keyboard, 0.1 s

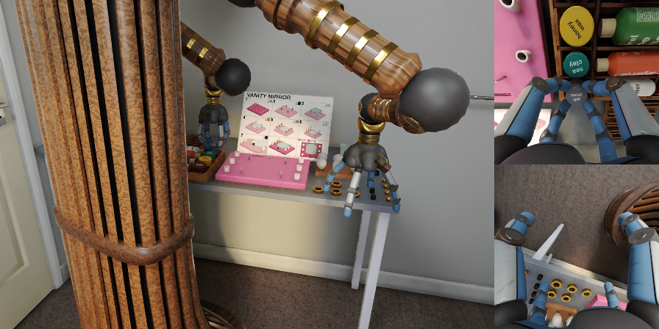R 357 558 1039, 0 100 0, -84 0 55, 195, tips 0 -110 179, 109 0 179, 0 109 179, -109 0 179. L -135 582 1536, -1 100 -2, -84 -2 -53, 38, tips 0 29 178, 29 0 178, 0 -28 179, -28 0 179. Base. Camera 653, 1 40 92, 100 -2 0

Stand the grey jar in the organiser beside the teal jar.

L> f5 x15 index 2 0 0 middle 1 -2 1 ring -2 0 1
